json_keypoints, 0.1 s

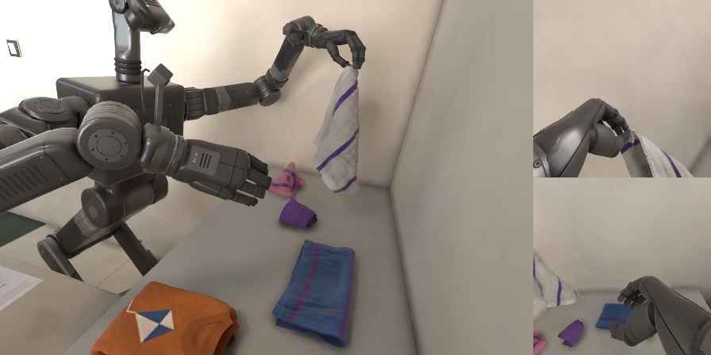R 487 -154 1101, -2 82 -57, 99 9 9, 40, tips 15 19 124, 21 74 126, 4 74 126, -13 74 122, -28 76 109. L 541 307 1288, 60 -18 -78, -75 23 -62, 0, tips 15 -43 122, 21 -59 125, 4 -59 126, -13 -53 122, -27 -54 109. Base. Camera 715 -563 1304, -38 83 -40, 89 45 9
{"right": {"points": [490.1, -252.2, 1169.8, 457.6, -156.2, 1098.9, 517.1, -151.0, 1104.0], "thumb": [15.0, 19.3, 124.4], "index": [21.3, 74.2, 125.6], "middle": [3.7, 74.3, 125.5], "ring": [-12.6, 74.5, 122.1], "little": [-27.9, 76.4, 109.4]}, "left": {"points": [469.2, 328.5, 1382.3, 533.0, 309.2, 1282.0, 548.3, 304.5, 1294.7], "thumb": [14.6, -43.4, 122.0], "index": [21.2, -58.6, 125.1], "middle": [3.8, -59.1, 126.2], "ring": [-12.6, -52.8, 121.9], "little": [-27.5, -54.3, 109.1]}, "base": [0.0, 0.0, 0.000]}

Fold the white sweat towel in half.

{"right": {"points": [490.3, -252.1, 1169.7, 457.7, -156.1, 1098.8, 517.3, -150.9, 1104.0], "thumb": [14.6, 19.9, 124.4], "index": [21.3, 73.8, 125.6], "middle": [3.8, 73.5, 125.5], "ring": [-12.6, 74.6, 122.1], "little": [-27.8, 75.8, 109.4]}, "left": {"points": [465.1, 322.6, 1389.9, 531.2, 304.1, 1291.0, 546.0, 299.8, 1303.7], "thumb": [17.1, -58.9, 115.2], "index": [20.4, -47.2, 120.9], "middle": [4.3, -50.9, 122.6], "ring": [-12.6, -52.7, 121.9], "little": [-27.5, -54.2, 109.1]}, "base": [-0.2, 0.0, 0.000]}
